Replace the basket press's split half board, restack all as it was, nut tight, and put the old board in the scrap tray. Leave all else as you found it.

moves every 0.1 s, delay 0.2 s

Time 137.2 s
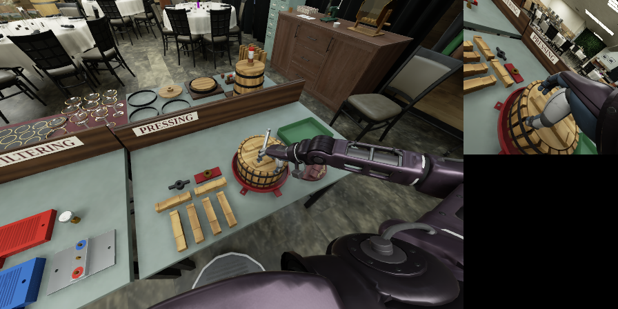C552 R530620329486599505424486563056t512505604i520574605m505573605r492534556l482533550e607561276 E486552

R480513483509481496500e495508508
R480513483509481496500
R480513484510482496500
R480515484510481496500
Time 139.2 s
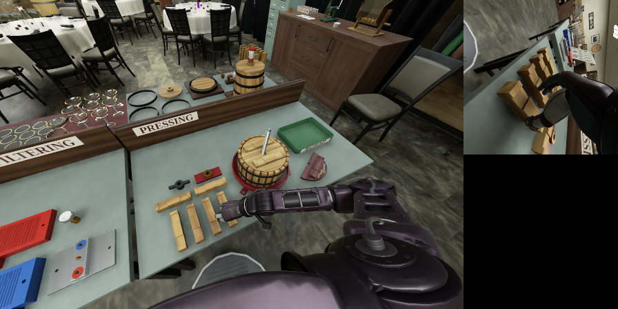C552 R495657300481588543408500460056t512505604i520574605m505573605r492534556l482533550e586594288 E486552

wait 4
R500500500
hold
hold
R499500500
hold
R499504500500499500500t500506500i500496500m500495500
R500513501500498500500
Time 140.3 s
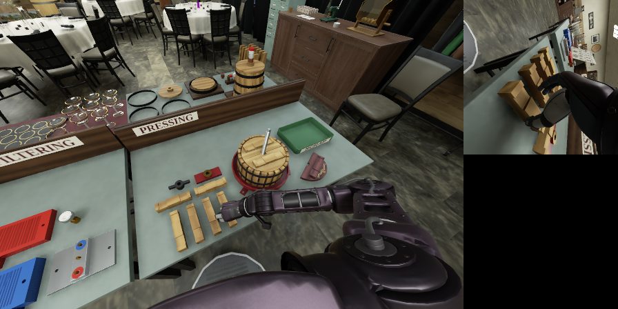C552 R496657301481588543408500460056t512505604i520574605m505573605r492534556l482533550e586594288 E486552

R500518502i500496500m500495500
R500519501t500505500i500495500m500495500
R499514500499499500500t500504500i500495500m500495500
R499508499t500504500i500495500m500495500
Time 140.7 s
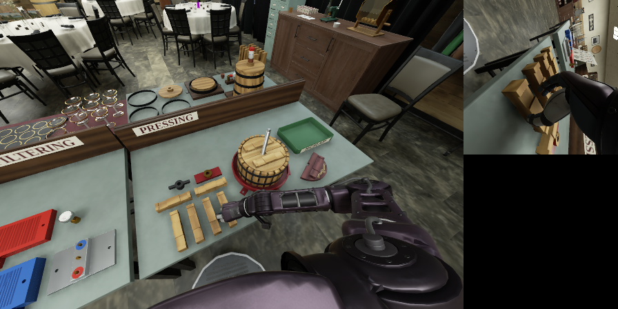C552 R496661301481588543409500459046t513511604i520570605m505569605r492534556l482533550e584595288 E486552

Rt500504500i500495500m500495500
R500500499t500504500i500495500m500495500
Rt500504500i500495500m500495500
Rt500504500i500495500m500495500
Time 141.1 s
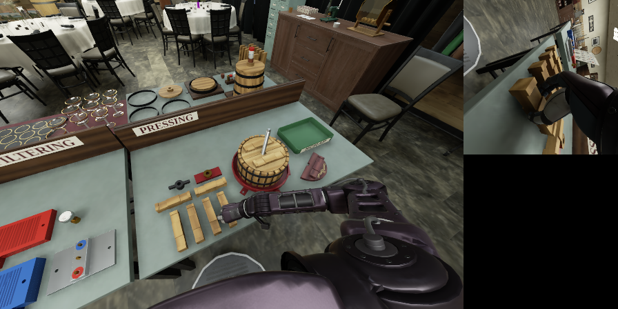C552 R496664301480589542409500458036t513515604i520564605m505563605r492534556l482533550e583595288 E486552

Rt500501500i500495500m500495500
Rt500499500i500494500m500500499
Rt500507499i500498499m500497499
Rt501517496i500495498m500494497r500500498l500500498
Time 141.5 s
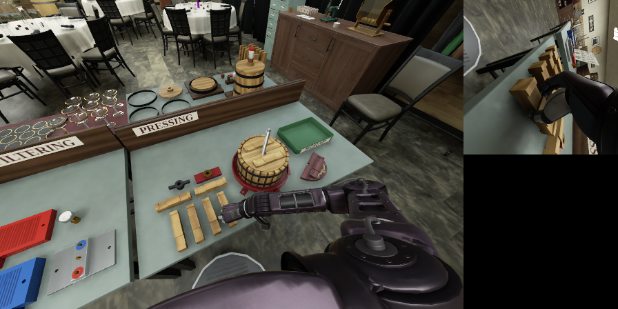C552 R496664301480589542409500458029t513516605i520559606m505558606r492534556l482533550e584595288 E486552

Rt502527492i499491497m500489496
Ri499489497m499488496r500500497
Ri498488497l501500498
R499498499m499487496r500500498
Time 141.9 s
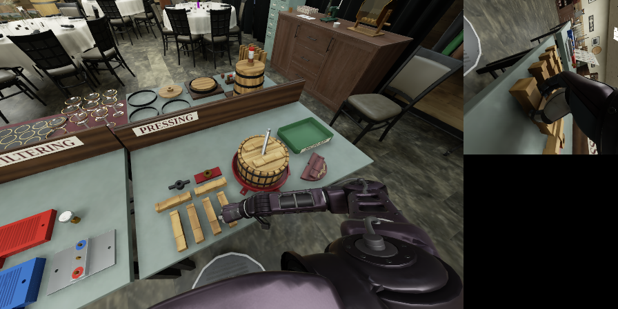C552 R496664301480589542409500458027t513519604i520558605m506558605r492534554l482533548e584595288 E486552

R499486500m500487495r500500498l501500498
R501472500r499500498l500500498
R508457501
R518449502501500501500r500500498l500500498
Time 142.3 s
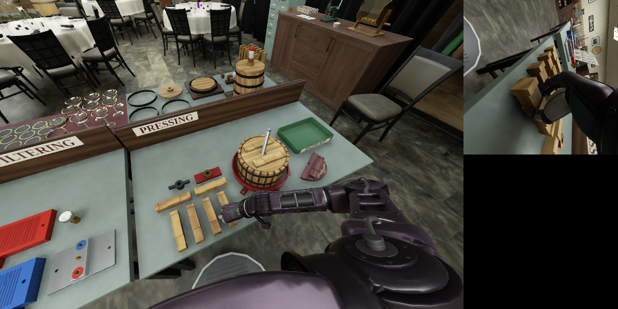C552 R496662301480589542409500458026t513519604i519558605m505558605r492534551l483533546e584595289 E486552

R527446503
R533448503500500502500
R536451504499500502500r500501498l500501499
R537452506499500502500
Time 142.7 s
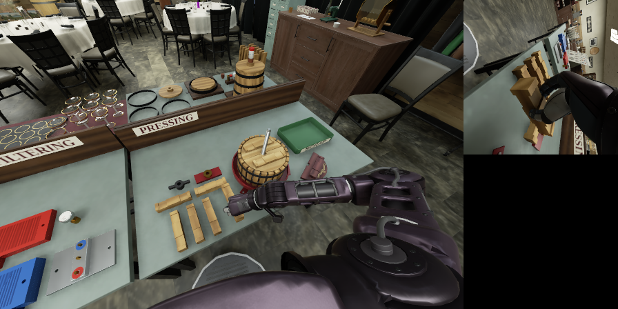C552 R503643302479588543409499458026t513519604i519558605m505558605r492534549l482533544e593583289 E486552

R539453509500501502500
R540456511500501503500
R543461514
R546465518499500503500r499501499l500501499
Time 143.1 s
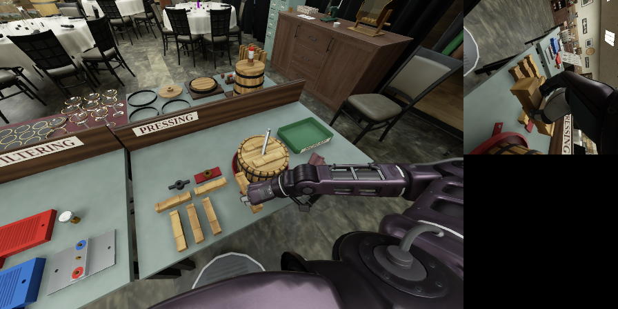C552 R520623305477588542409496459026t513519604i519558605m505558605r492534548l482534543e607559277 E486552

R548472522499500503500
R549476526499500504500
R547480531500500504500
R546483535500500503500
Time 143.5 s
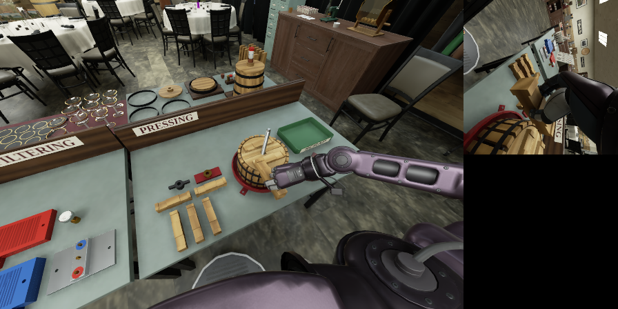C552 R536613312474587541409493459026t513519604i519558605m505558605r491535547l482535543e611551265 E486552

R541486542500500503500
R535490547
R523494554500500502500
R510499557
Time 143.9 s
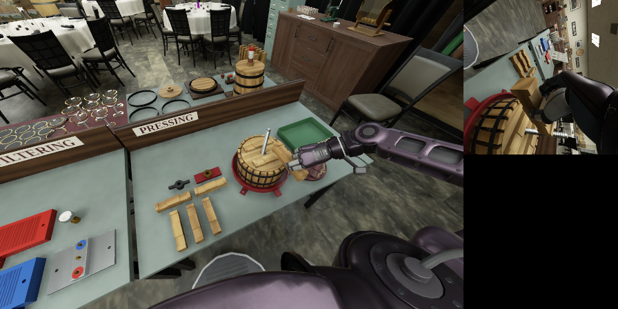C552 R554606328470586541410488459026t513519604i519558605m505558605r491535547l482535542e612550264 E486552

R491505557500500501500
R478513553500500501500
R471522541e475516543
R472530529500501500500e477513535
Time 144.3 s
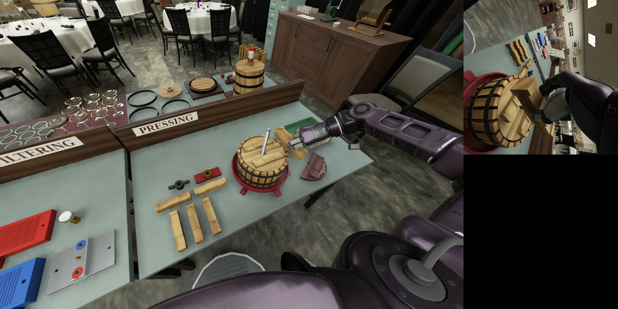C552 R554607349468586540410486458026t513519604i519558605m505558605r491535547l482535542e605557281 E486552

R481532515e484512521
R491529505
R498519499
R499508498
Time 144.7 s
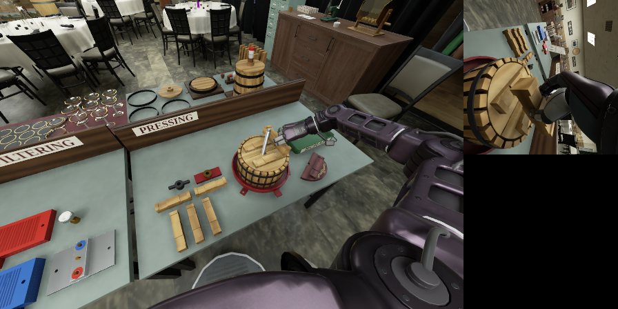C552 R547618357468586540410485459026t513519604i519558605m505558605r491535547l482535542e598562291 E486552

hold
hold
hold
hold
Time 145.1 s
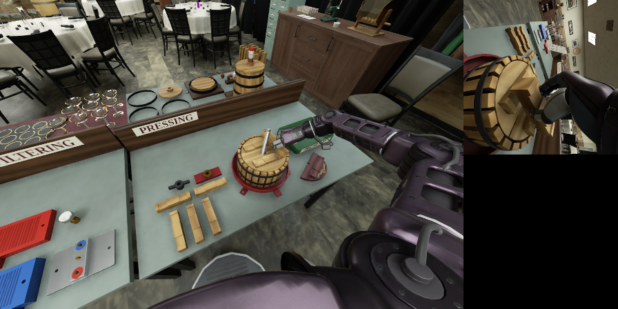C552 R547621357468586541410486459026t513519604i519558605m505558605r491535547l482535542e598563291 E486552

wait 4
R499499498
hold
hold
hold
R499502499501499500500
R499506499502498500500
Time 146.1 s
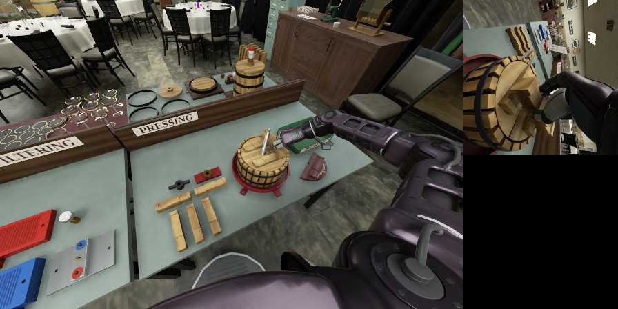C552 R547621356468586541410486459026t513519604i519558605m505558605r491535547l482535542e598563291 E486552

R499508499
R499508499
R500505499
R500502500501500499500
